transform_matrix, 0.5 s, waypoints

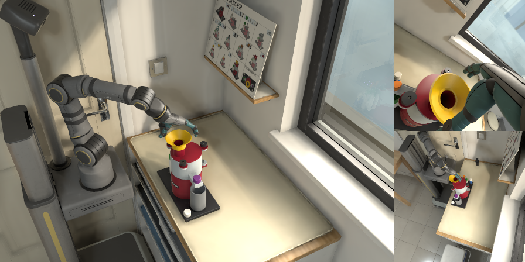R 347 -183 304, 3 6 -100, 94 -34 0, 81, tips 11 -23 96, 18 101 97, 3 103 97. Base. Camera -64 -1180 1177, 34 70 -62, 90 -44 0
matrix: 0.338 0.941 0.027 0.347 0.939 -0.339 0.062 -0.183 0.068 0.004 -0.998 0.304; gripper: 0.081; thumb: 0.011 -0.023 0.096; index: 0.018 0.101 0.097; middle: 0.003 0.103 0.097
base: 0.000 0.000 0.000

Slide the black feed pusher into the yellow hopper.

matrix: 0.325 0.945 0.025 0.347 0.943 -0.326 0.063 -0.177 0.067 0.004 -0.998 0.318; thumb: 0.013 -0.022 0.097; middle: 0.003 0.102 0.098
